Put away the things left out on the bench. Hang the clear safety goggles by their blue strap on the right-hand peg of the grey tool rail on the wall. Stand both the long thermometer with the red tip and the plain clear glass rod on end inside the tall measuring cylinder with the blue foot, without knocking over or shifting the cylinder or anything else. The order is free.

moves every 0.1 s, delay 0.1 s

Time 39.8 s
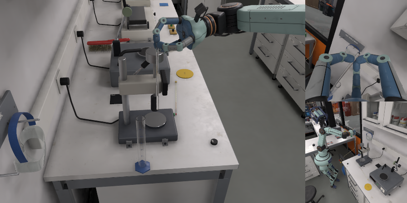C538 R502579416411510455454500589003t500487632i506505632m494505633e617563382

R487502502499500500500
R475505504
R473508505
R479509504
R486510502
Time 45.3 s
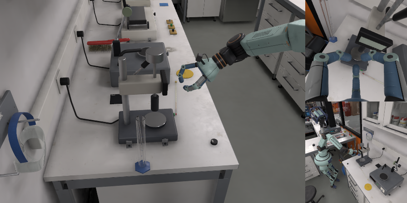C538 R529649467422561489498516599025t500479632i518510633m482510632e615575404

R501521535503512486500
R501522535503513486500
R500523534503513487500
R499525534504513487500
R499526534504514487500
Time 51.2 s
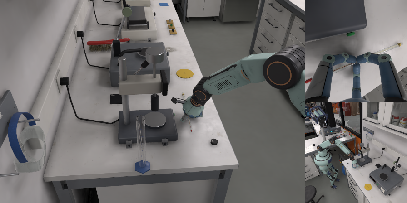C538 R539707488482589541562478575007t500492632i509504631m486510633e594597412

R505501461
R504501468t500502498i500501500m504496497
R503501477
R502501482
R501502485
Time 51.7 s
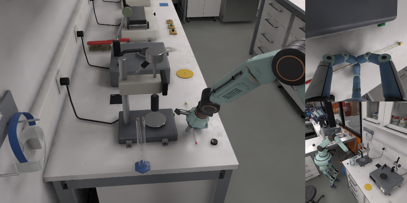C538 R542707470482590541562478575007t500491632i509504631m486510633e594588403

R501501487
R501501492
hold
hold
hold
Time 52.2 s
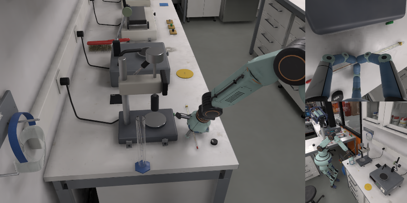C538 R542708466482590540562478575007t500491632i509504631m486510633e594586401

Rt500502499i500500501m503497498
Rt500501499i500500501m501499499
Rt500499500i501501500m499501500
Rt500497500i503502500m497502500
Rt500494500i505503500m495502500
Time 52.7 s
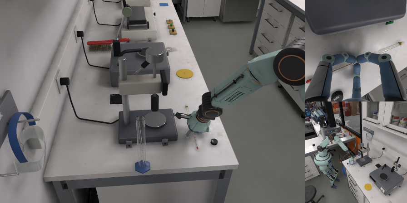C538 R542708466482590540562478575009t500491632i509504631m486511633e594586401

Rt500486501i509506501m491504500
Rt500488500i508505501m494502500
Ri506504501m498500500
Rm500498500
Rm500498500
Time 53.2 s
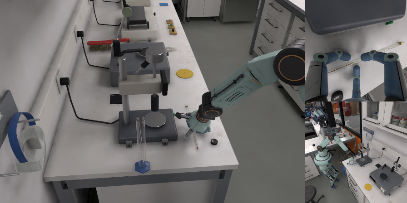C538 R542708466482590540562478575030t500477632i519510632m480513632e594586401

R500499500
R500490501m499498500
R500481503500501500500m500499500
R500477508499505500500
R500478514498510499500t500501500m501501500
R499485521496513499500
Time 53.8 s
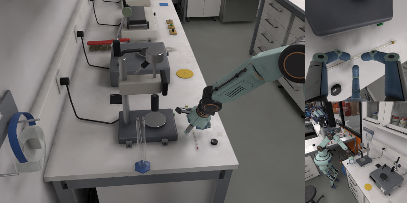C538 R542701467484590540565479573030t500476632i520511632m479511632e596583399

R499492525495515499500
R500497526494516499500
R501500527494516499500
R501502527493516500500
R501503526493516501500
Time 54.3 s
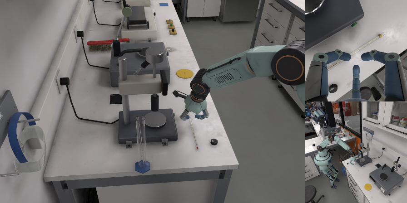C538 R543696480496594534582484554029t500477632i520511632m480512632e594590406

R502503525493516501500
R501502524492516501500
R500501523492515502500
R499501521493515502500
R498500520493515503500
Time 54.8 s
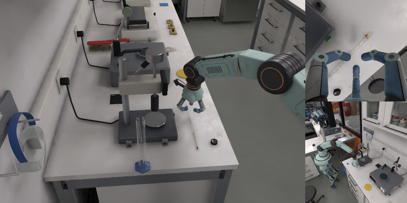C538 R543698493501598519595493529029t500477632i520511632m480512632e593606417

R498500517494514503500
R499501515495511503500
R499501511497508502500
R499502509499504501500
R499503507
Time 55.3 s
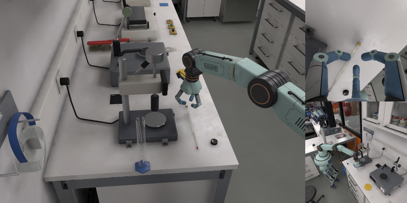C538 R543698501500600508600500507029t500477632i520511632m480512632e593626426

R500503504500500500500
hold
hold
R500509499
R501518499
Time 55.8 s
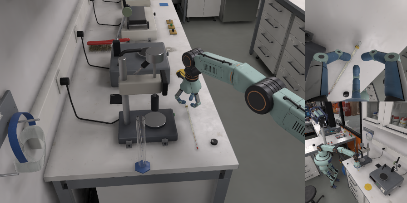C538 R543699503500600508600500506029t500477632i520511632m480512632e592633427

R501518499
R500514500
R500511500
R500511500
R500509500
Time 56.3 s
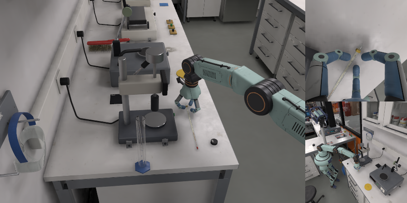C538 R543707503500600508600500506029t500477632i520511632m480512632e592634427

R500508500
R500504500
R500504500
Rm499500502
Rt500499501
Rt500504501i496498500m502498502
hold
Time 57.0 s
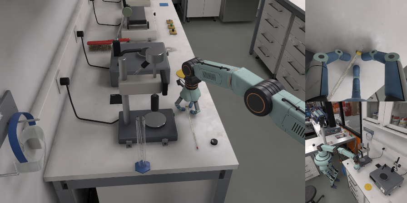C538 R543709503499600508600500506028t500478632i520511632m481512631e592635427

Rm502498501
Rt500503500i496498500m503498501
Rt500503500i496498500
Rm502498502
Rt500500501m502498502
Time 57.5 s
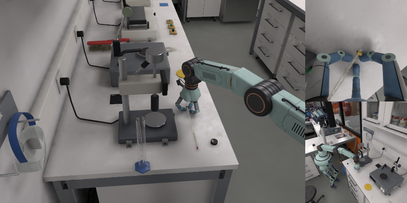C538 R543709503499600508600500506018t500483632i514508632m485509631e592635427

Rt500498501i501500500m502498502
Rm503498501
Rm503498501
Rm503498501
Rm503498501
Rt500501500i498499499m500500501
Rt500503499i495498497m502498498
hold
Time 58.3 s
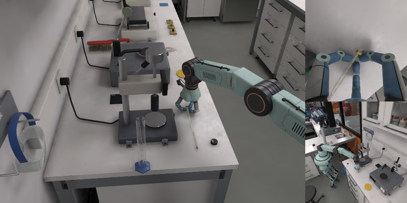C538 R543709503499600508600500506014t500482632i514508632m490506631e592635427

R500500501t500503499i496498498
R500496500m502498499
R500492500
R500490500
R501489499
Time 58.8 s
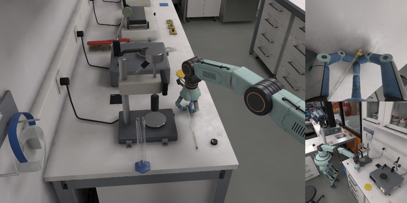C538 R543708503500600508600500506010t500483632i510507630m491506631e592634427

R501488499
R502484498
R503481496
R503477495
R504478494
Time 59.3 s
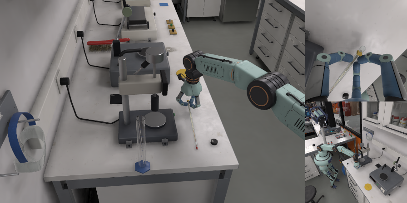C538 R544700502499600508600500506010t500483632i509507630m492506631e593626426

R503486496
hold
hold
hold
hold
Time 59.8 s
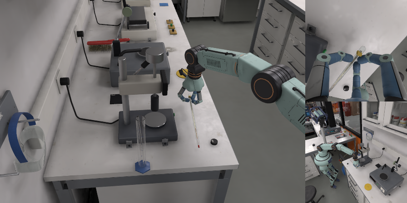C538 R545694500500600508600500506009t500483632i509507630m492506631e594620425

R497488495502498501500
R493475489504496502500
R492463483507495503500
R492458480508494504500
R492455477509493505500
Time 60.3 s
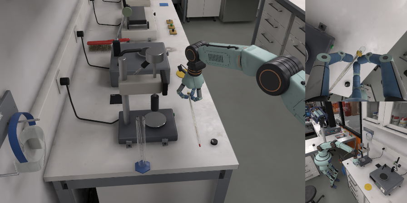C538 R542684496496599514599502511009t500483632i509507630m492506631e595606419

R492455474510492505500
R493455472511492505500
R494455471511492506500
R494457470510492506500
R493457469511492507500
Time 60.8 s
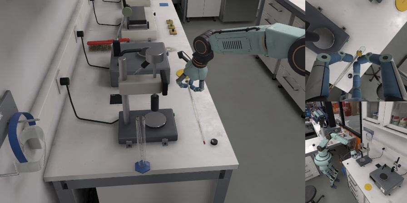C538 R538659482483593532596509526009t500483632i509507630m492506631e603578399

R491460469511492507500
R489460467511491507500
R488461466511491507500
R487462466511491508500
R486463466510490509500
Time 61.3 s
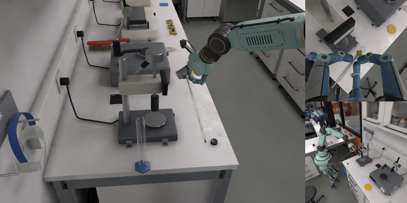C538 R532636465465581548589513544009t500483632i509507630m492506631e616562379

R485464465510489509500
R485464465511489509500
R485465465511489509500
R485464465510489509500
R486465466510488509500
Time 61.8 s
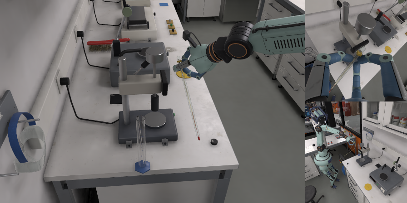C538 R523615446443562554576515563009t500484632i509507630m492507631e628555365

R486465466510488510500
R486465466509487510500
R486466466509487509500
R486465466510487509500
R486466467510487510500
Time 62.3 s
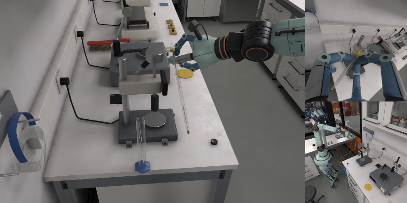C538 R515595427422540548557513581009t500484632i509507630m492507631e639553358

R486468469509487510500
R485469470508486509500
R485471472508486508500
R484476478507487507500
R484482487506489506500
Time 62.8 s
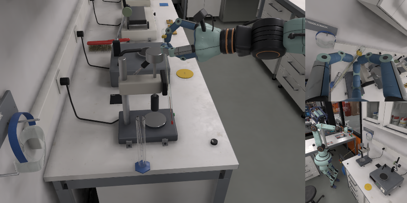C538 R507576410407518532534505594009t500484632i509507630m492506631e644553355

R484493499504493504500
R486503508502497502500
R492503507
R498501503500499501500
hold
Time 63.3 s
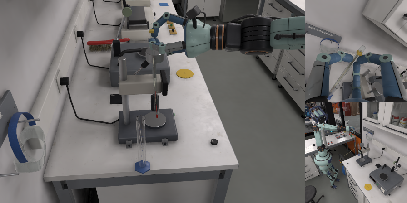C538 R499572409403511523523500597009t500484632i509507630m492506631e638553358

R500500500
R498500502
R491502510500500501500
R484503518500500502500
R482504521501500502500
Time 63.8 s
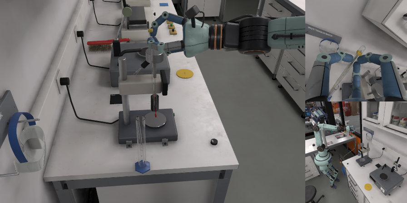C538 R498572410403509522522501598009t500484632i509507630m492506631e636553359

R484506519501500502500
R488507515500501502500
R492508511500500502500
R495512507
R497515504
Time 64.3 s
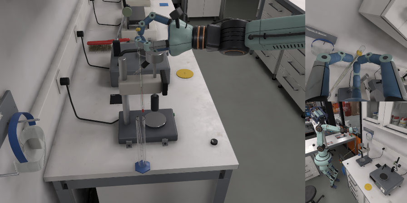C538 R490576420403506522522501598009t500484632i509507630m492506631e626556365

R499518501
R500519500
R500521500500501500500
R500524500
R500531500500500500500
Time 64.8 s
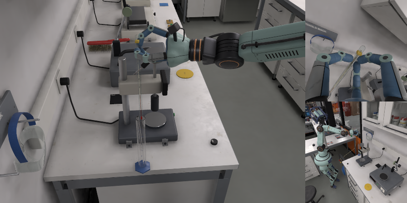C538 R489586421403506522523501597009t500484632i509507630m492506631e623557367

R500539500
R500544500
R501545500
R501546499
R500545499
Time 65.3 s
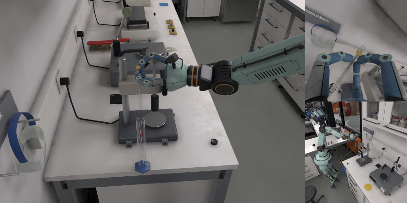C538 R489607421403506522523500597009t500484632i509507630m492506631e616560371

R500543500
R500539500
R500533500
R500528500
R500522500
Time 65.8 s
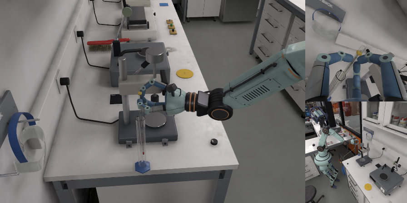C538 R489630421403506523523500597009t500484632i509507630m492506631e605566377

R500517499
R501513500
R501511500
R500506500
hold
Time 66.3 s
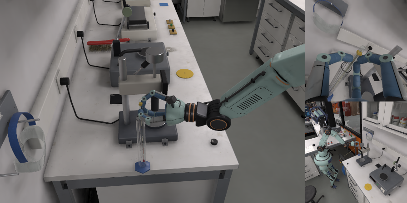C538 R489639421403506523523500597009t500484632i509507630m492506631e600570379

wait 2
Rt500503499
Rt500499500i504501501m496500501
Rt500496501i508503502m491503502
Rt500495501i509504503m490504502
R500501500m492504501
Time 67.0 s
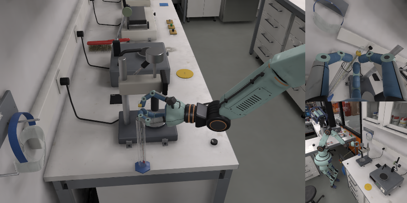C538 R489639421403506523523500597017t500481632i514508631m487508632e600570380

Rt500498500i503502501
hold
hold
R505499499
R515497497
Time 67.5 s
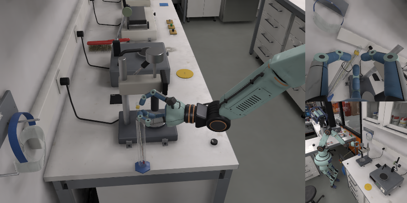C538 R489640421403506523523500597027t500478633i518511633m481511633e599570380

R524495495
R528493493
R533491492
R538489491
R540488491
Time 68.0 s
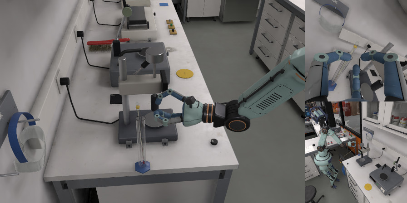C538 R504636417403506523523500597027t500478633i518511633m481511633e608564376

R538489492
R533491492
R526493494m501500500
R516495496
R507498499
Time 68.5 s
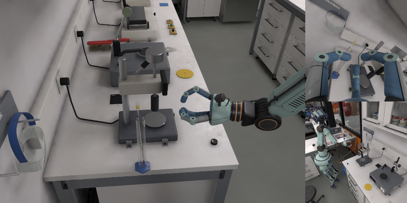C538 R522631413403506523523500597027t500478633i518511633m481511633e623557369

R501500500
hold
hold
hold
hold
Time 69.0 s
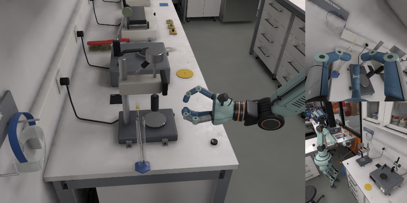C538 R523631413403506523523500597026t500478633i518511633m482511632e625557368

hold
hold
hold
hold
hold
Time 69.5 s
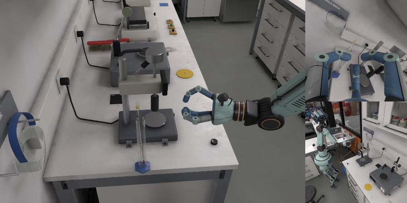C538 R523631413403506523523500597026t500478633i518511633m482511632e625557368

done
